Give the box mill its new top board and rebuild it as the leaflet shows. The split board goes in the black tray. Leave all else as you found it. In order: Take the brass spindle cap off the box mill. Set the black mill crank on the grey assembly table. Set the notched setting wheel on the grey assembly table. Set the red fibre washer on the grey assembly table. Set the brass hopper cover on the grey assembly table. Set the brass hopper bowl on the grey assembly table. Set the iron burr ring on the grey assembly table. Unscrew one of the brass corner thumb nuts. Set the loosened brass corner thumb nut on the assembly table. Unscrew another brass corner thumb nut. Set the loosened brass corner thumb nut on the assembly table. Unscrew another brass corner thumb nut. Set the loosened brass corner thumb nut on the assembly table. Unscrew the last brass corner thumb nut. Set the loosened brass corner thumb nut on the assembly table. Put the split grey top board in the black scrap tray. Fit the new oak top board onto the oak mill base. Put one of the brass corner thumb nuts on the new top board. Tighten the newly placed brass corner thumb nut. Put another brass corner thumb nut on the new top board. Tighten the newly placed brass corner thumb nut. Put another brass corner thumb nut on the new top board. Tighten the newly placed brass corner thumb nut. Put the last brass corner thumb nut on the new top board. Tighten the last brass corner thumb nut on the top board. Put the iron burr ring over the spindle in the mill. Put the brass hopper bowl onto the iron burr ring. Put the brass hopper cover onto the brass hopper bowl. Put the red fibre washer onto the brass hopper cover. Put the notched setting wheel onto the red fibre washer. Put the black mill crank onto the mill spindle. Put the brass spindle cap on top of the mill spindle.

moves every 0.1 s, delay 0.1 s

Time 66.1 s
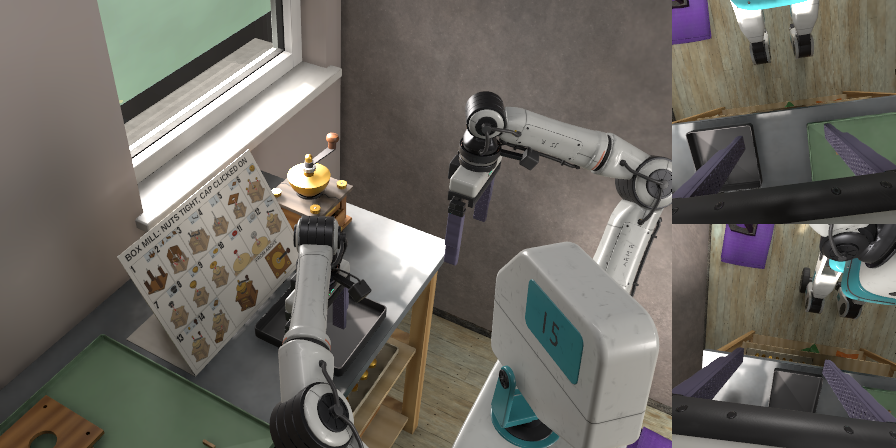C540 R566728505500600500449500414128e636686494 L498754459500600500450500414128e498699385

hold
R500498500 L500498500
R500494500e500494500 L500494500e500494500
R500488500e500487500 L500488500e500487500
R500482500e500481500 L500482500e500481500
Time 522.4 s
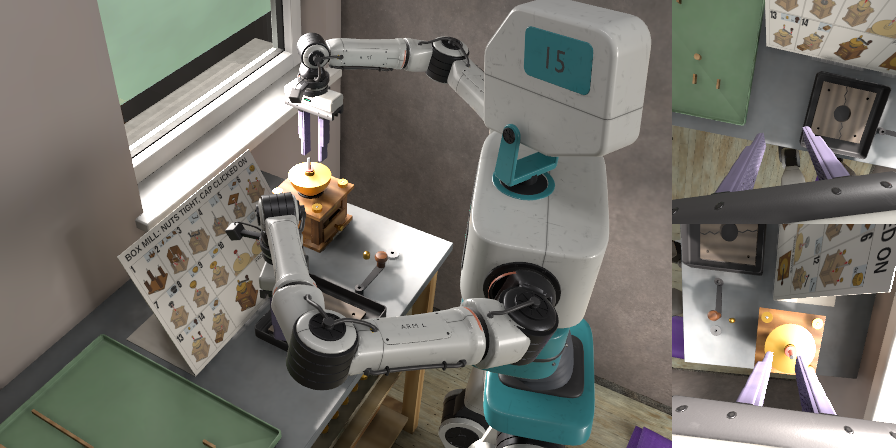C540 R495750604499600500417499555040e567696617 L482760481500600500519500598061e501690408

R543517492
R543529489500500499500
R541532486
R539533482
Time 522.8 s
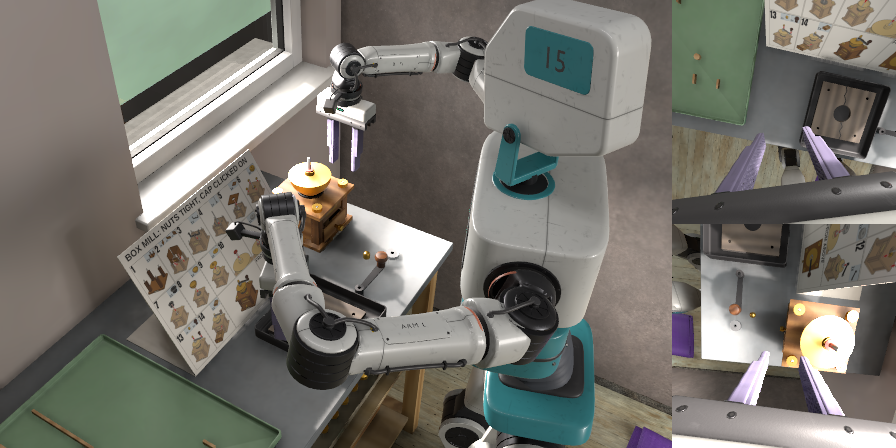C540 R513757600499600501417499555048e582699624 L482760481500600500519500598061e501691408

R537533479
R533532475
R531532471
R528534471
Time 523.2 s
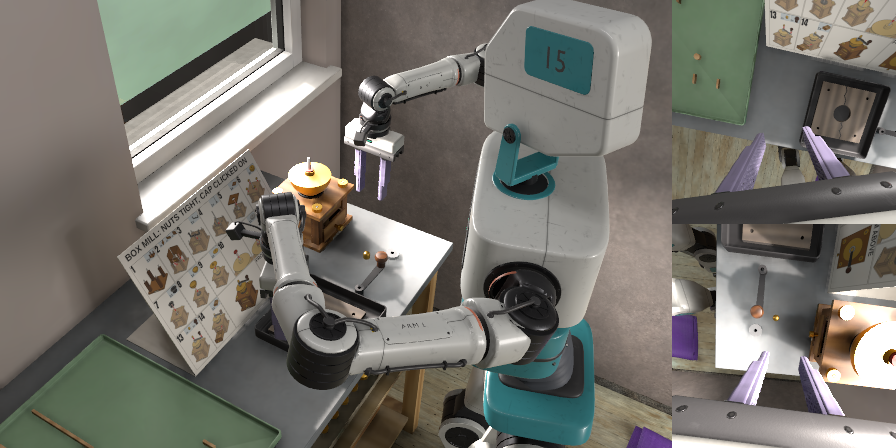C540 R528771590499600501417499555048e594704626 L482760481500600500519500598061e501691408

R525537473e504506501
R521542478e499505500
R515544483e495508499
R509539489e494511499
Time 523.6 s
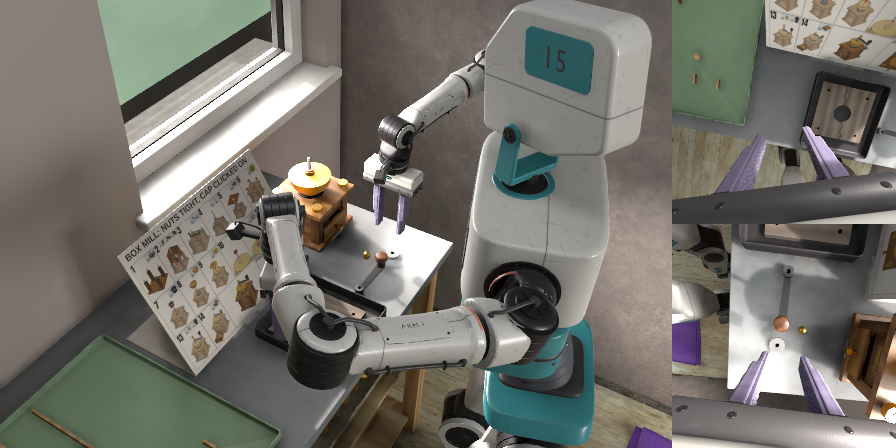C540 R539788579500600500417500555048e596707626 L482760481500600500519500598061e501690408

R504529495
R502515499
R500505500
R500500500
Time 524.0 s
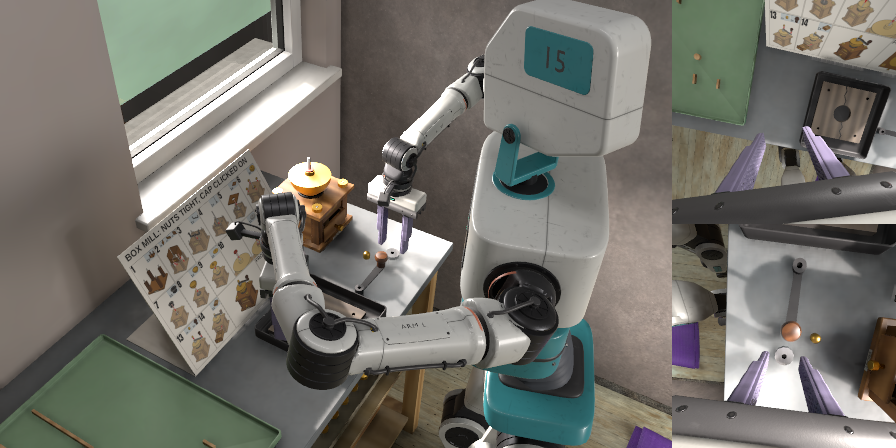C540 R540799577500600500416500555048e594710626 L482760481500600500519500598061e501691408

hold
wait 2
R500506501
R500513501
R500517500
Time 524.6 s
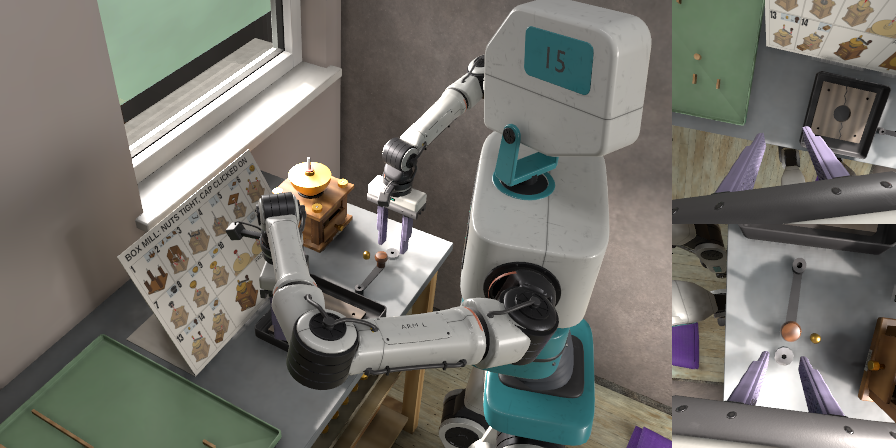C540 R540799577500600500417500555048e594711626 L482760481500600500519500598061e501691408

R499516500
R500510500
hold
hold
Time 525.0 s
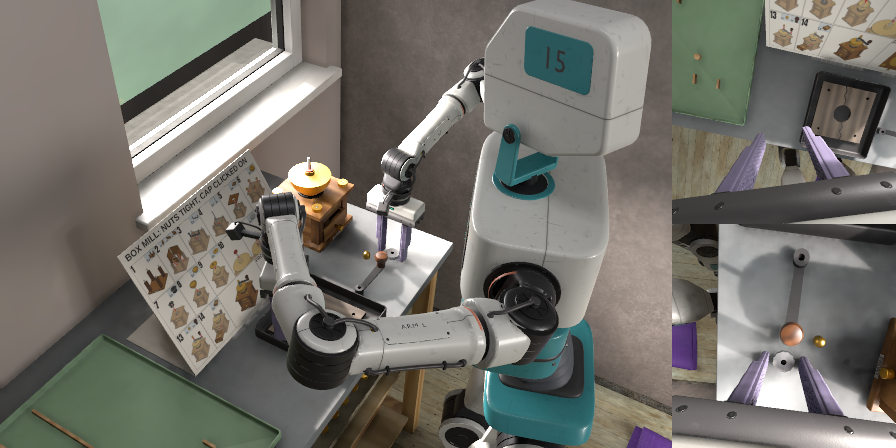C540 R540806577500600500416500555048e592713626 L482760481500600500519500598061e501691408

R500500500500500500460
R500500500500500500460
R500500500500500500460
R500500500500500500460
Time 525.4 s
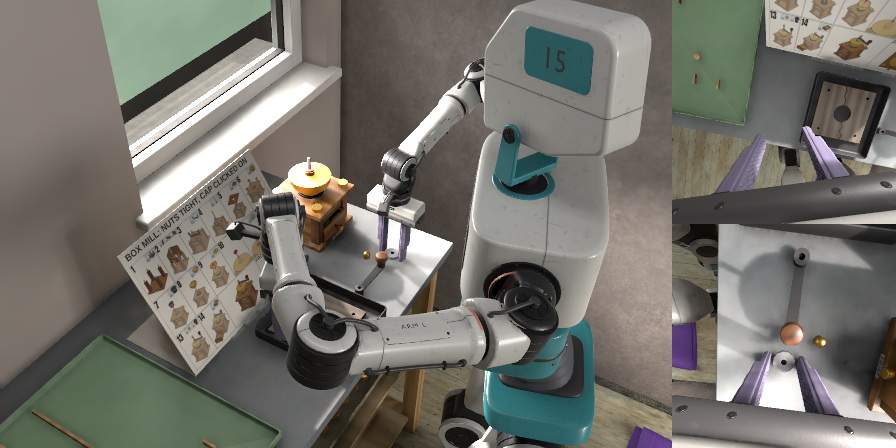C540 R540806577500600500417500555034e592713626 L482760481500600500519500598061e501691408

R500500500500500500490
R500500500500500500490
R500500500500500500490
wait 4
R500484500
R499468500
R497457501
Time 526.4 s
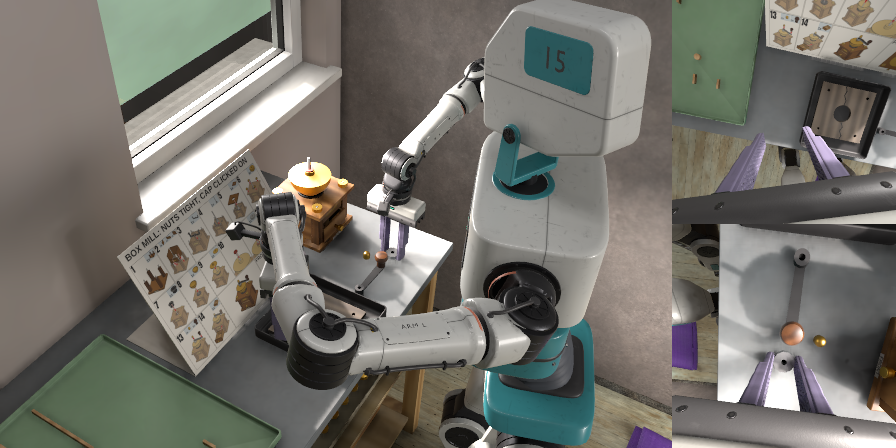C540 R540803577500600500417500555033e593712626 L482760481500600500519500598061e501691408

R494453503
R489452506
R483454510
R476459513e489487498
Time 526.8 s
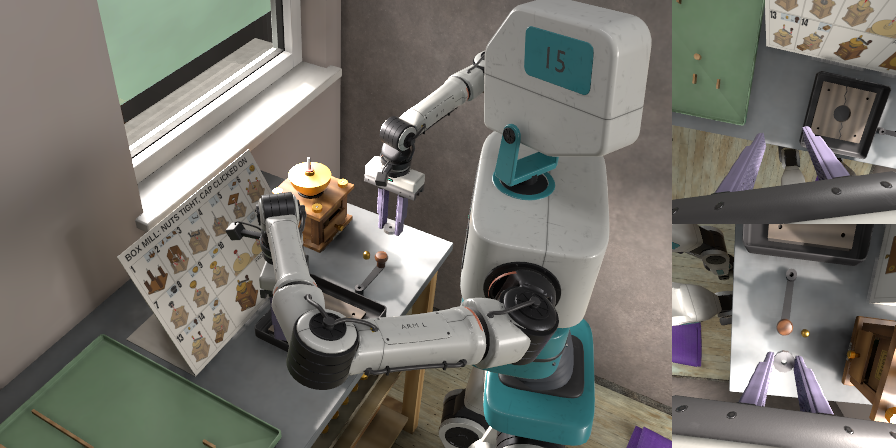C540 R538783579499600500417500555033e595707626 L482760481500600500519500598061e501691408

R471463516e483487497
R466468519e479490496
R463473520e477490495
R461476521
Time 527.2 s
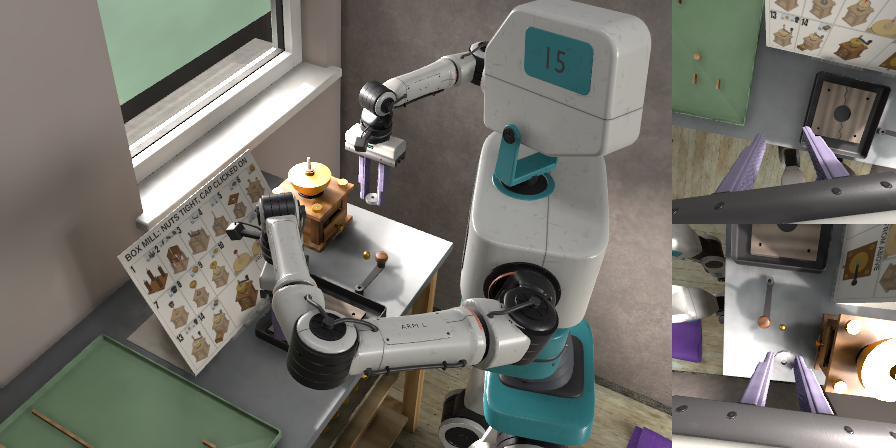C540 R528768585500600500417500555033e589702625 L482760481500600500519500598061e501691408

R461476522
R461477522
R460477522
R460479522
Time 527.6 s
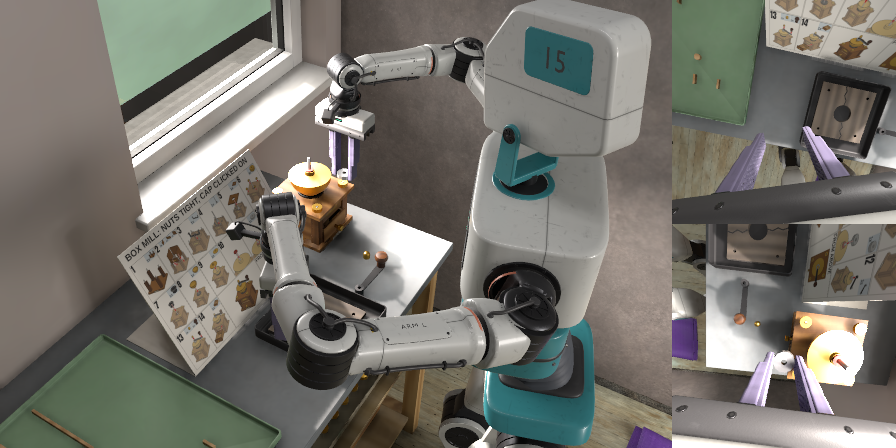C540 R509756595500600499416501555033e578698622 L482760481500600500519500598061e501691408

R462481521
R469489517
R477497513
R488501508
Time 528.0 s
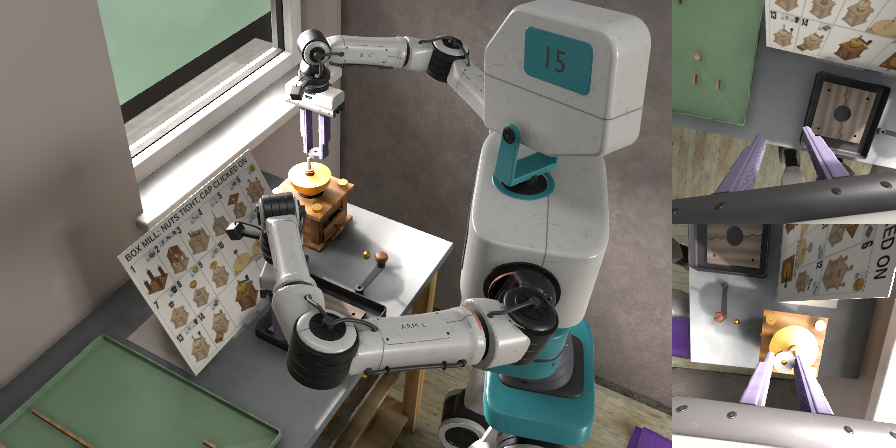C540 R493749604501600499416501555033e565695616 L482760481500600500519500598061e501691408

hold
hold
hold
hold
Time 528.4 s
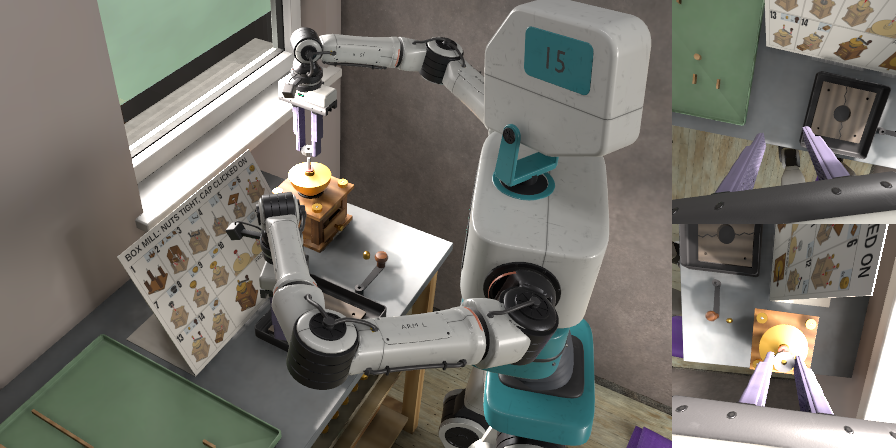C540 R490749606500600500417500555033e563695615 L482760481500600500519500598061e501691408

R500506500
R500510499
R500510500
R500508500
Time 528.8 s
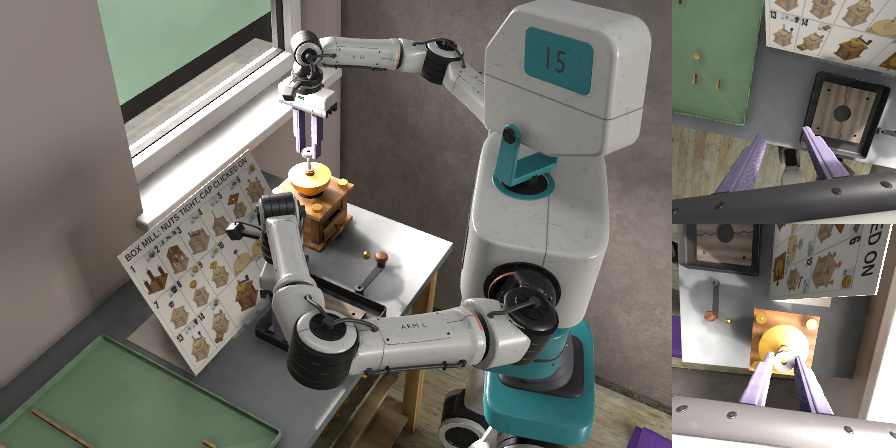C540 R490751605500600500417500555033e563696615 L482760481500600500519500598061e501691408

R501507500
R500506500
hold
R500501500
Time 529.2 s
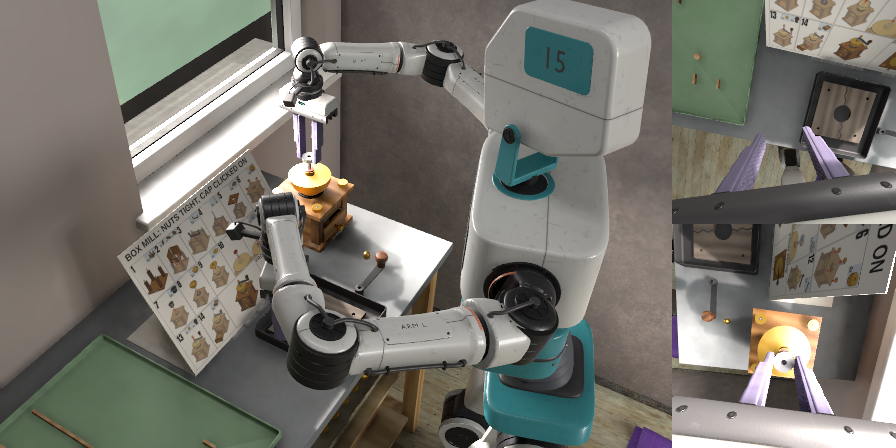C540 R490754605500600500417500555033e564697616 L482760481500600500519500598061e501691408

hold
hold
R500508500
R500516500
R500517500
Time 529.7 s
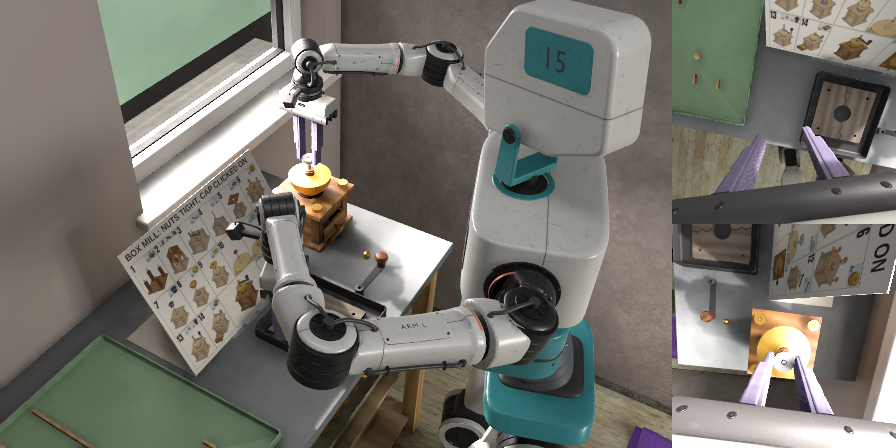C540 R490756605500600500417500555033e564698616 L482760481500600500519500598061e501691408

R500511500
hold
R500501500
hold
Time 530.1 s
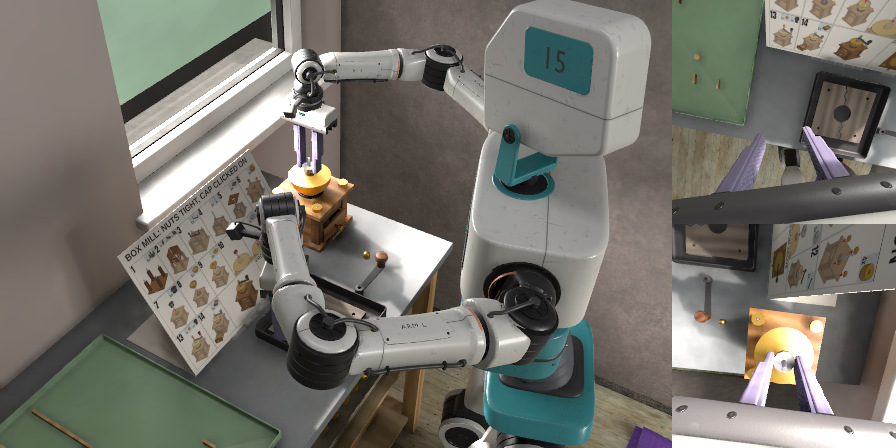C540 R490761606500600500417500555033e564700616 L482760481500600500519500598061e501691408

hold
R500500500500500500515
hold
hold
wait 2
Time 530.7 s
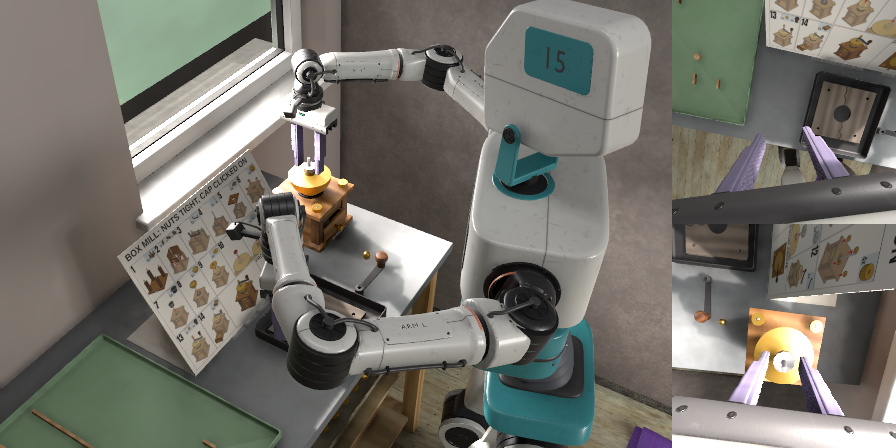C540 R490761606500600500417500555048e564700616 L482760481500600500519500598061e501691408

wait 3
R500483498e498489498
R501466493500500500488
R504462480
R507472466
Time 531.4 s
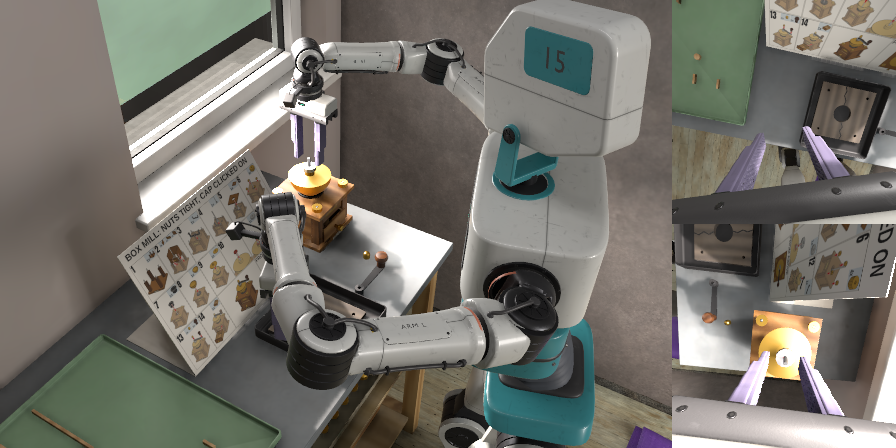C540 R490752603500600500417500555048e564696616 L482760481500600500519500598061e501691408

R508493457500499499500
R509513452
R511525452
R514529455
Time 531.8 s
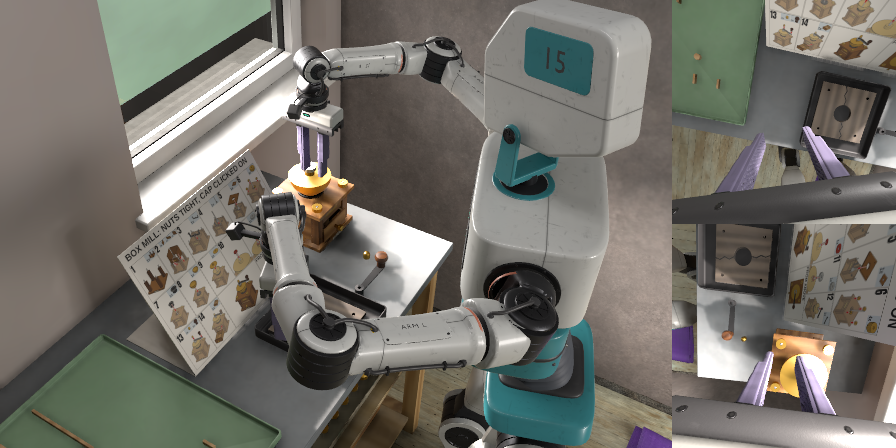C540 R494751584500600501416500554036e562694614 L482760481500600500519500598061e501691408

R518529457
R522529458
R527529460
R529529463499499500500e498506499
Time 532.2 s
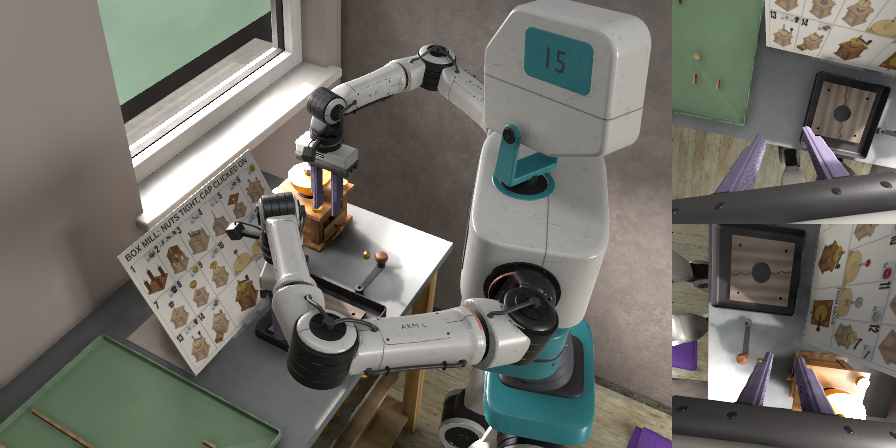C540 R502764566500600501416500554036e560698614 L482760481500600500519500598061e501691408

R530531466e497509499
R529533469e495513498
R525540474
R520544480
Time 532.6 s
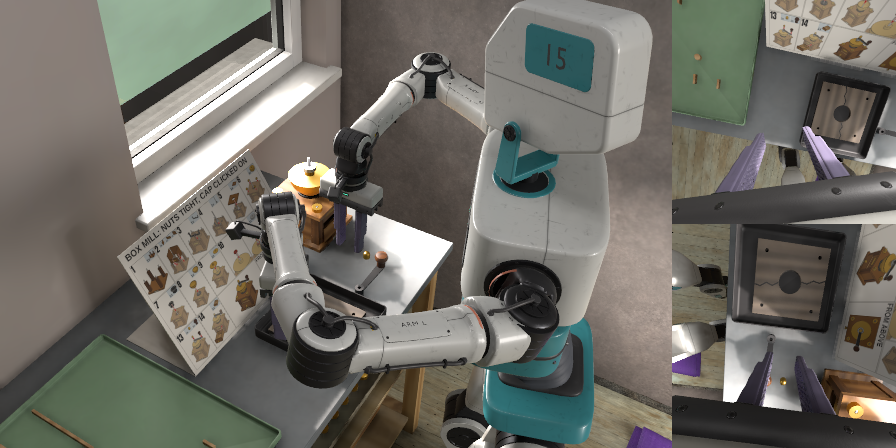C540 R515778551500600500416500554036e558703613 L482760481500600500519500598061e501690408

R512539488
R505530494
R501517498
hold
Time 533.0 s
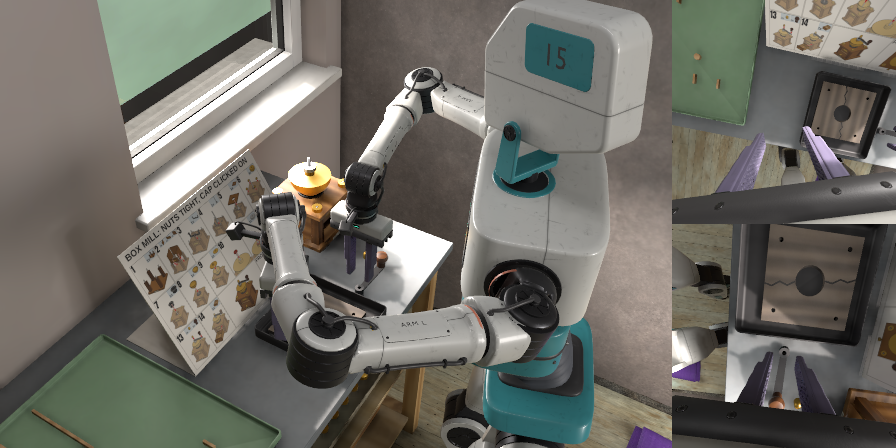C540 R520793546500600500416500554036e556711611 L482760481500600500519500598061e501690408

hold
hold
hold
R500507501500499500500
R500514501
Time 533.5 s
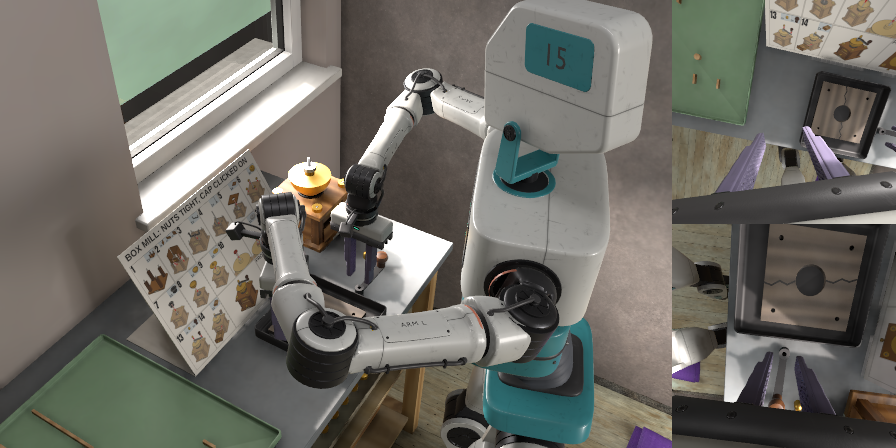C540 R519794546500600500415500553036e556712611 L482760481500600500519500598061e501690408

R500517500
R500516500
R500513500
R500512500
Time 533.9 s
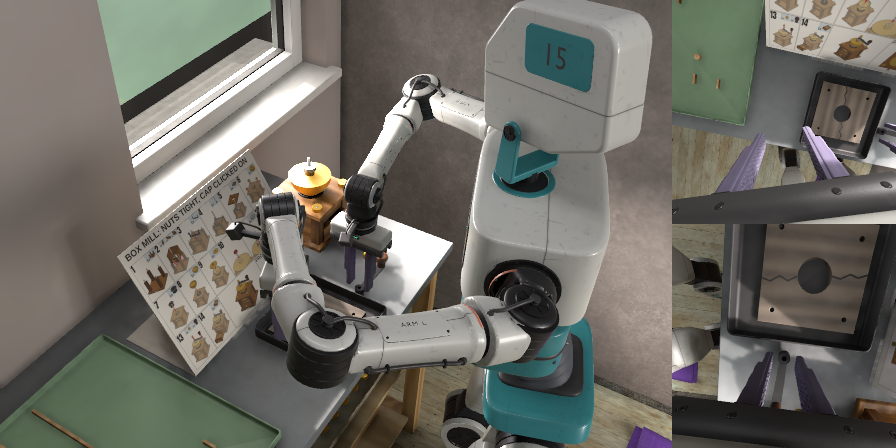C540 R519801547500600500415500553036e555715610 L482760481500600500519500598061e501690408

R500511500
R500510500
R501506500
hold
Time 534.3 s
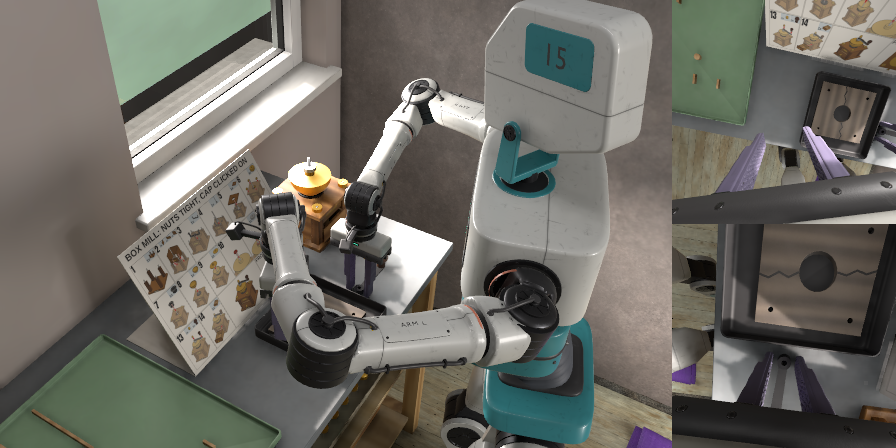C540 R520806547500600500415500553036e555717610 L482760481500600500519500598061e501690408

hold
R499500500501500500464
hold
hold
hold
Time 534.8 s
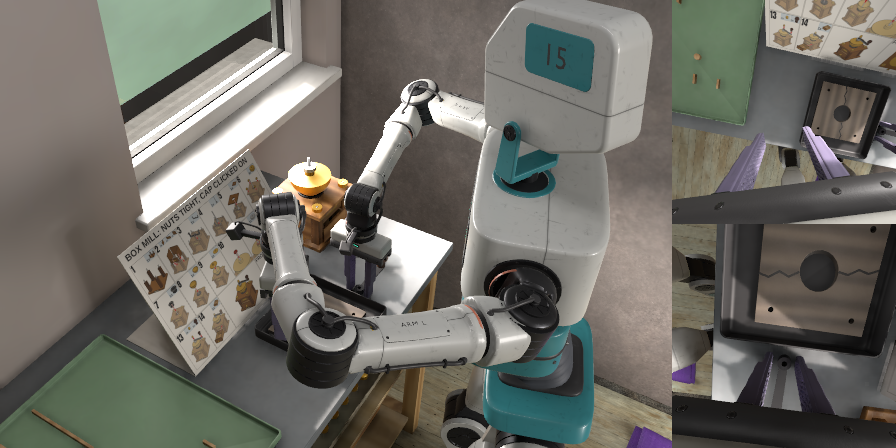C540 R520806546500600501415500553036e555718609 L482760481500600500519500598061e501690408

hold
hold
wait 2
R500483502
R499466504
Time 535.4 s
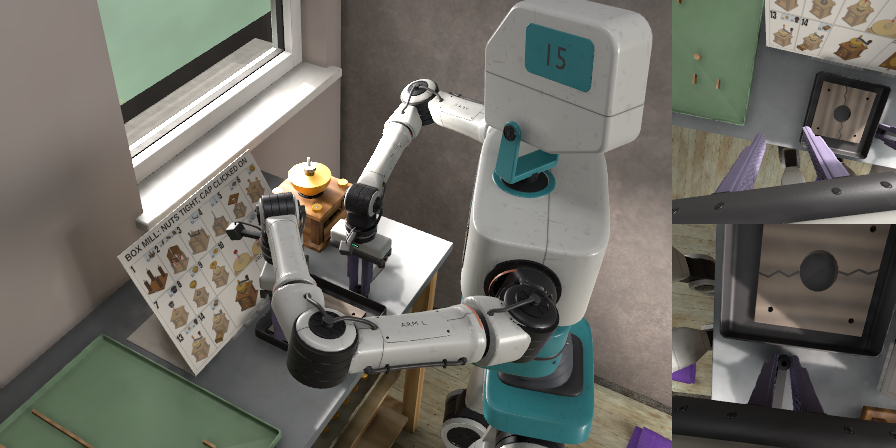C540 R520806547500600501415500553020e555718609 L482760481500600500519500598061e501690408

R496456508
R493453514
R489454521e512474511
R486458527500500500500
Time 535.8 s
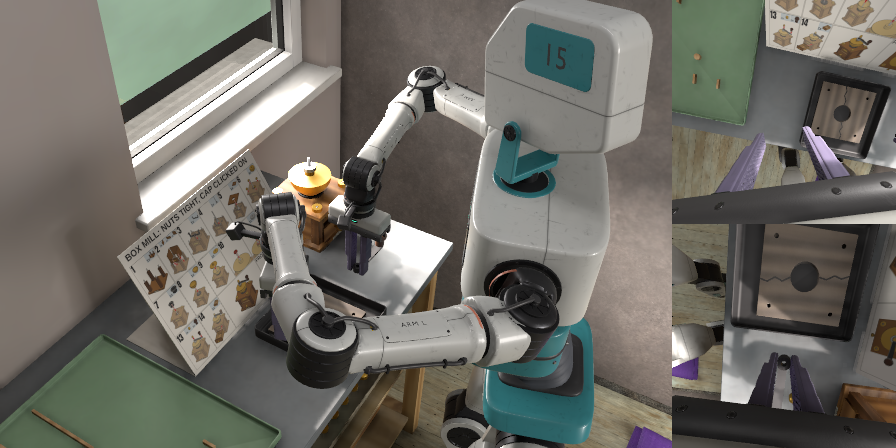C540 R518788550500600500415500553020e558710613 L482760481500600500519500598061e501690408

R483464533
R481469537
R480472539
R480473540
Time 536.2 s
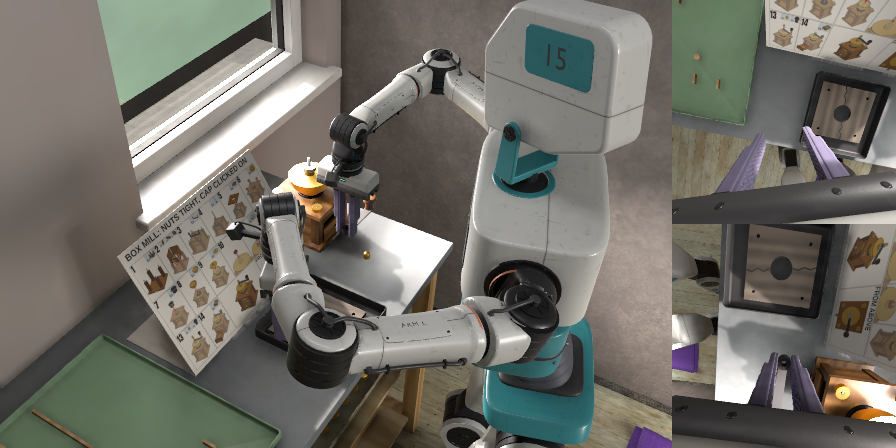C540 R511772564500600500415500553020e564702617 L482760481500600500519500598061e501690408

R480474541
R479474540
R479474540
R479474540
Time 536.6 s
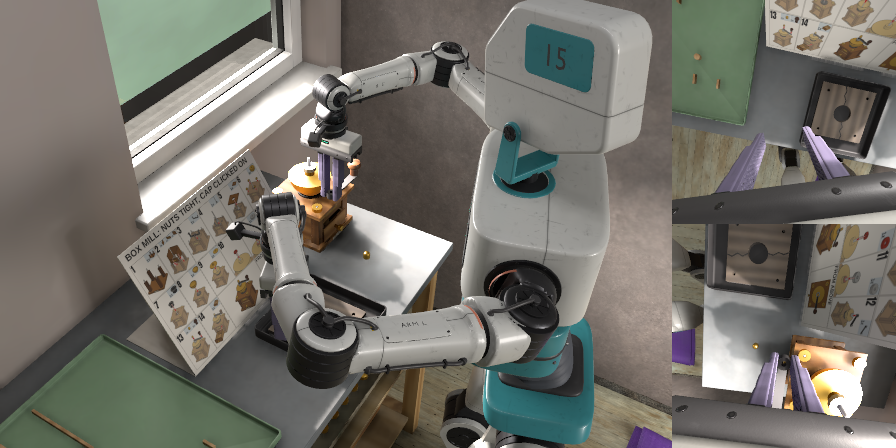C540 R502761582500600500415500553020e568698618 L482760481500600500519500598061e501690408

R479476541
R480479540
R483487533
R488495523
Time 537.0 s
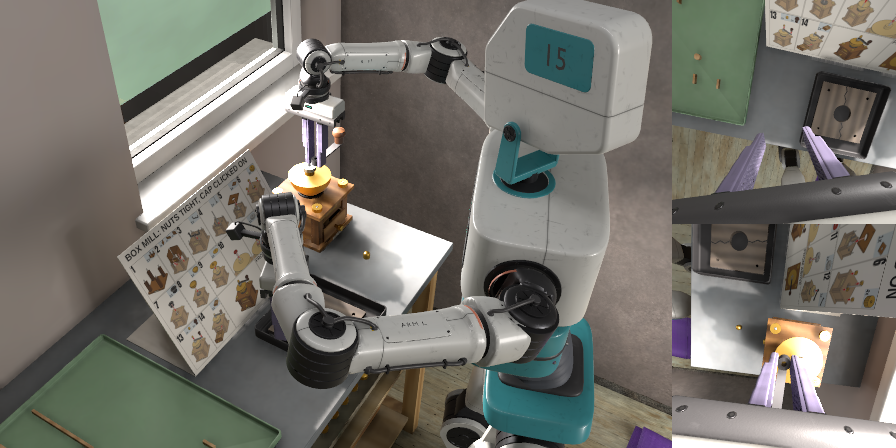C540 R493750599500600500415501553020e565695617 L482760481500600500519500598061e501690408

R494500512
R498500504
hold
hold
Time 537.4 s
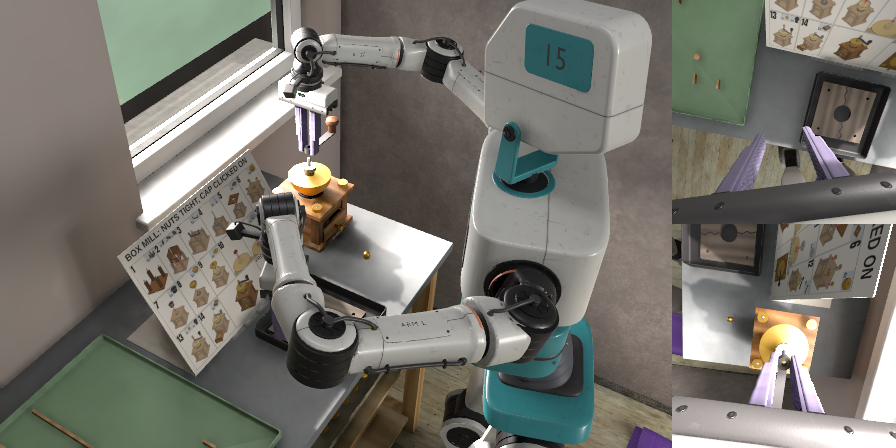C540 R490749606500600500415500553020e563695615 L482760481500600500519500598061e501690408

R500505499
R500510499e501501501
R500511500e501501501
R500508500e502502501
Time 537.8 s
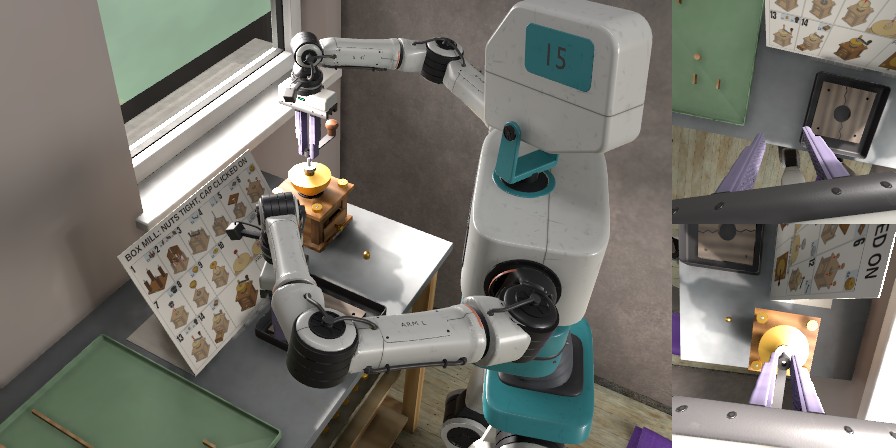C540 R490752605500600500415500553020e564695616 L482760481500600500519500598061e501690408

R500506500e502503501
R500505500e499502500
R500503500e500501500
hold
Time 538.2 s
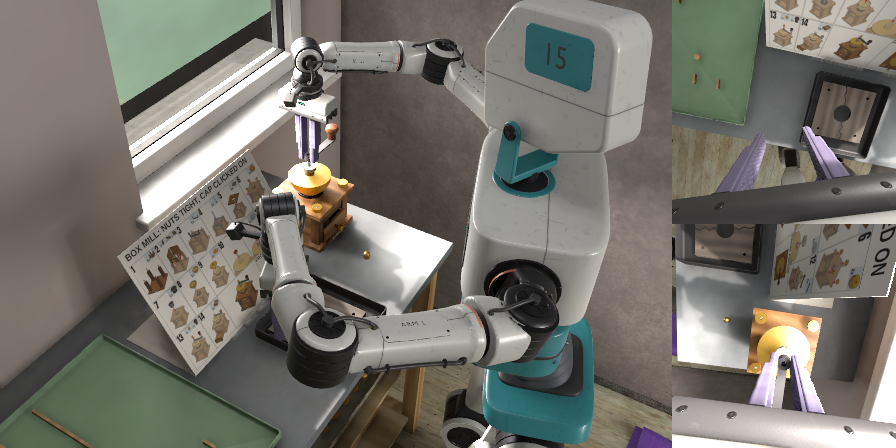C540 R490754605500600500415500553020e564696616 L482760481500600500519500598061e501690408

R500500500
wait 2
R500504500
R500508500
R500510500
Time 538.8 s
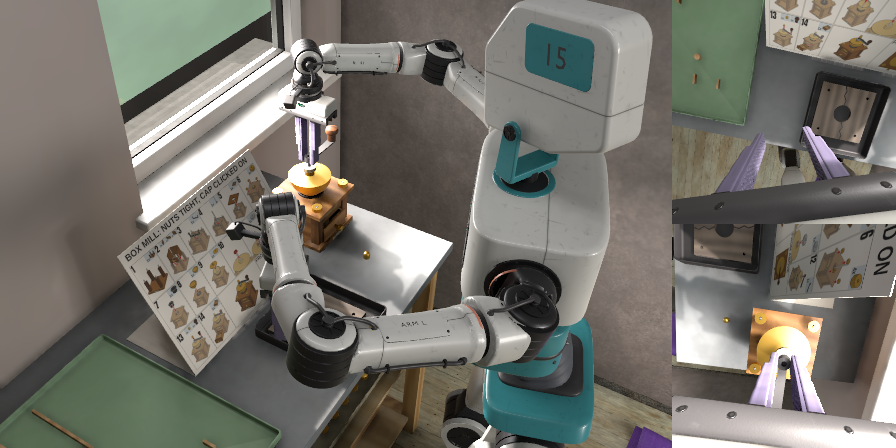C540 R490756605500600500415500553020e564696616 L482760481500600500519500598061e501690408

R500509500
hold
hold
R500500500
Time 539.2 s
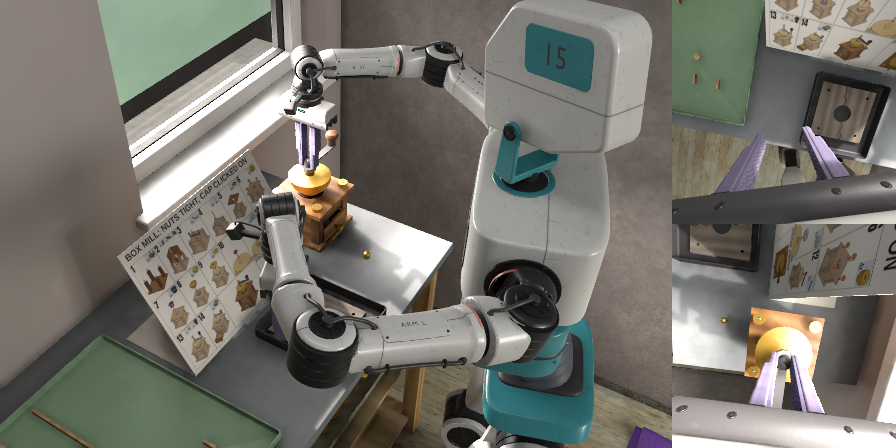C540 R490759605500600500415500553020e564698616 L482760481500600500519500598061e501690408

hold
R500500500499500500516
hold
hold
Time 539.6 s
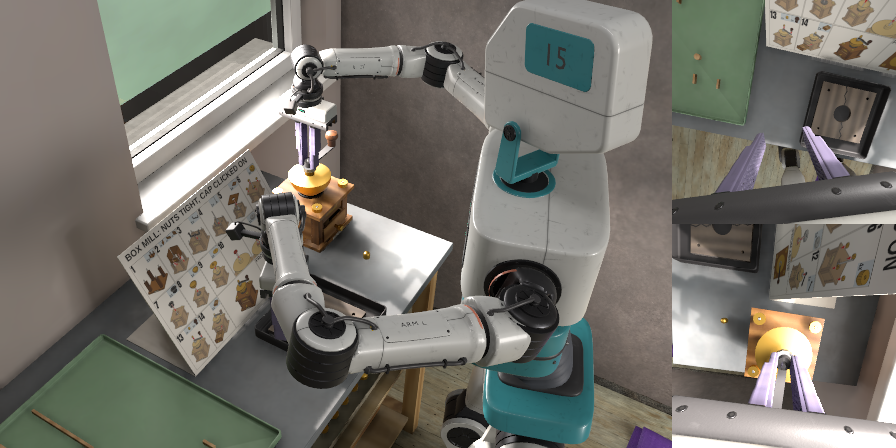C540 R490759605500600499415500553022e564698616 L482760481500600500519500598061e501690408

hold
hold
hold
R501485500
R504469499500501500496
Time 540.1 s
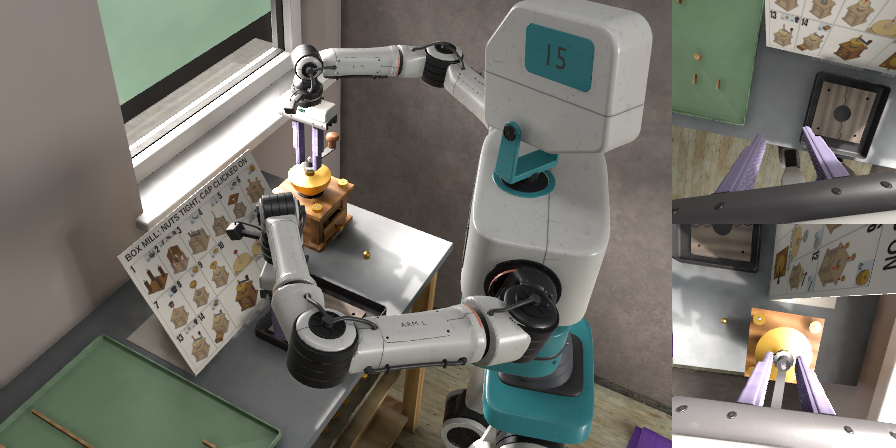C540 R490759605500600499415500553036e564698616 L482760481500600500519500598061e501690408

R513462496
R524468493
R533490490
R538514487
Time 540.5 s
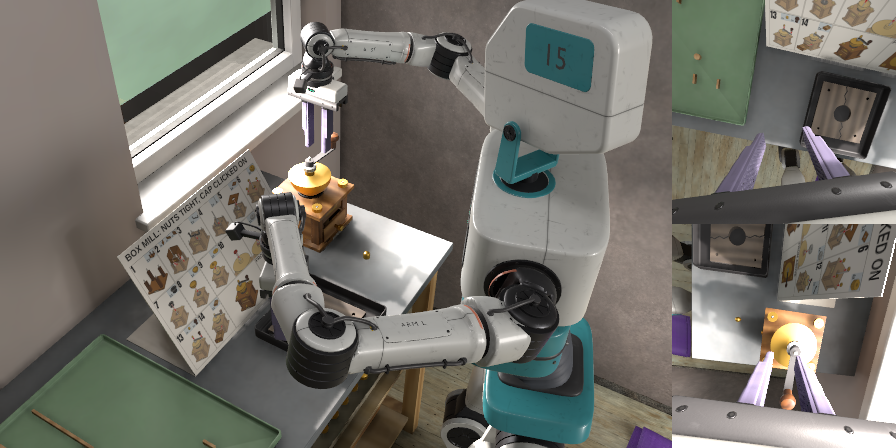C540 R497744603499600500416499554032e568693618 L482760481500600500519500598061e501690408

R538529484500500499500
R535533480
R530533475e518508506
R526532471499501499500
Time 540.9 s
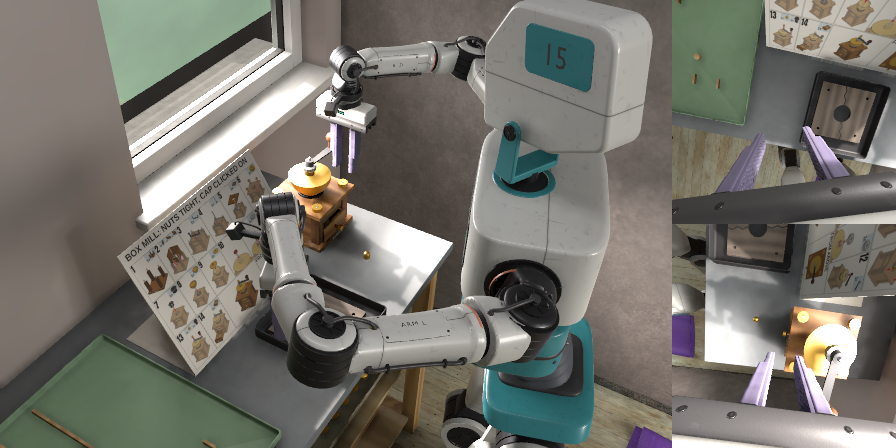C540 R513756595499600501416499554032e581698623 L482760481500600500519500598061e501690408

R521533468
R517536468
R513540473
R510543479
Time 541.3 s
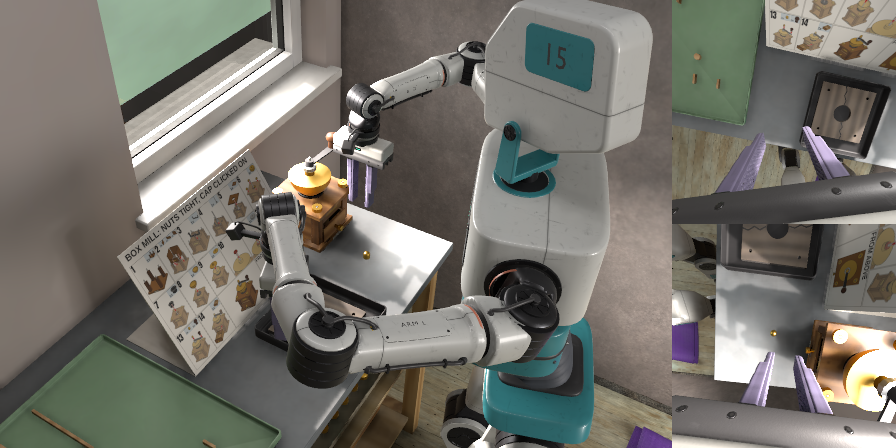C540 R521771582500600500416500554032e584702624 L482760481500600500519500598061e501690408

R507546485
R504546490e493511498
R502538495e495511498
R501527499e498509499
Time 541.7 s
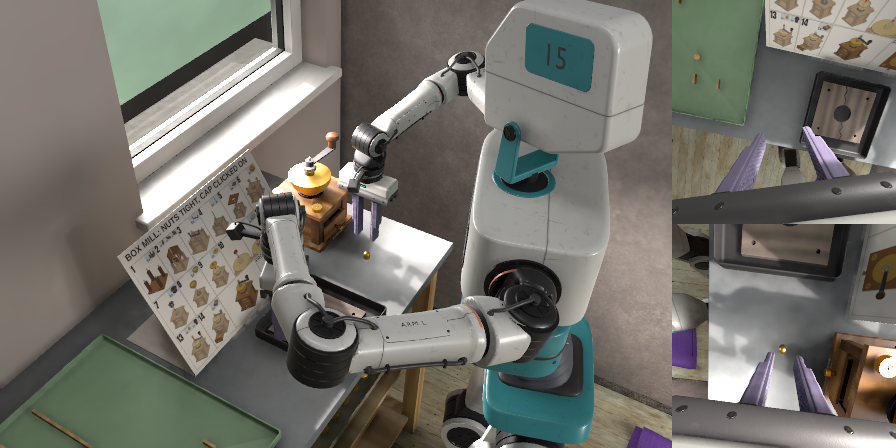C540 R524791576500600500416500554032e581708624 L482760481500600500519500598061e501690408

R501515500
hold
hold
hold
hold
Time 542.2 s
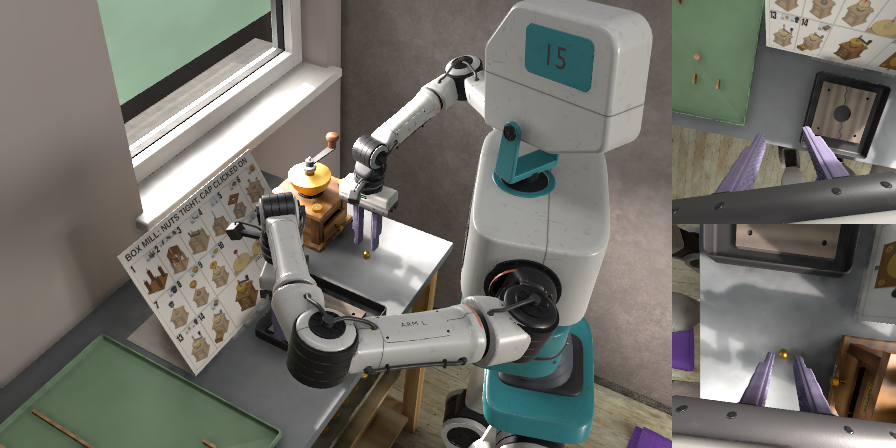C540 R524796576500600500416500554032e580710623 L482760481500600500519500598061e501690408

R500506499
R501513499
R501516500
R500514500
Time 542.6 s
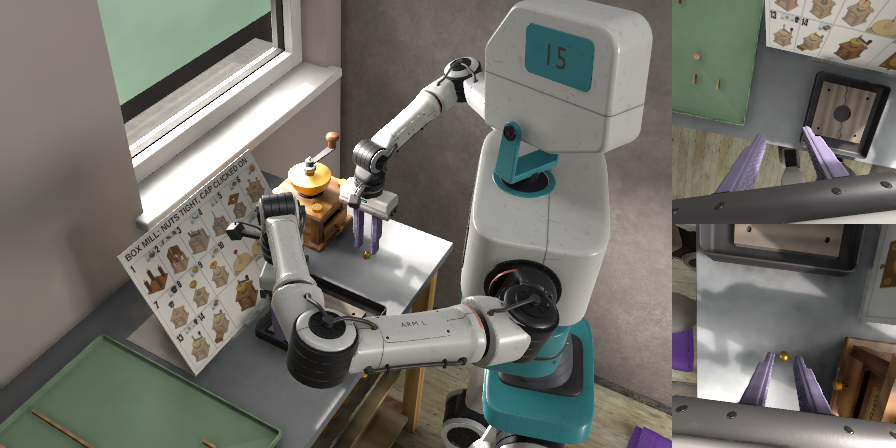C540 R525800576500600500416500554032e579711623 L482760481500600500519500598061e501690408

R500512500
R500511500
R500507500
hold
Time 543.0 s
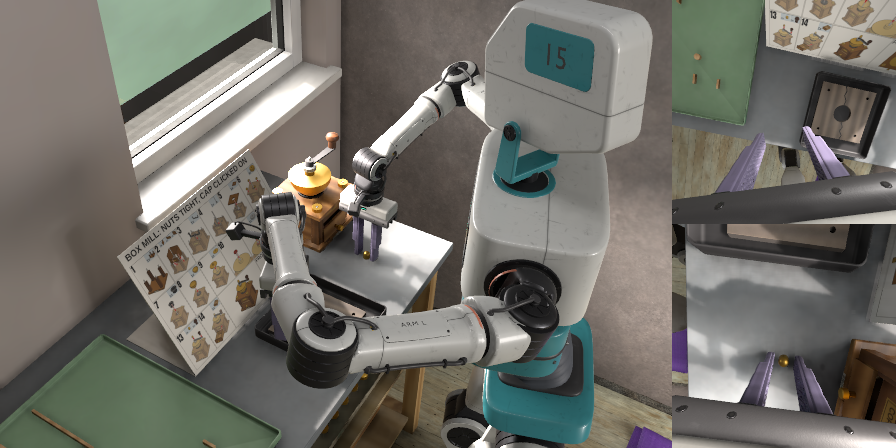C540 R525805576500600500416500554032e579713622 L482760481500600500519500598061e501690408

hold
R500500500500501500468
hold
hold
hold
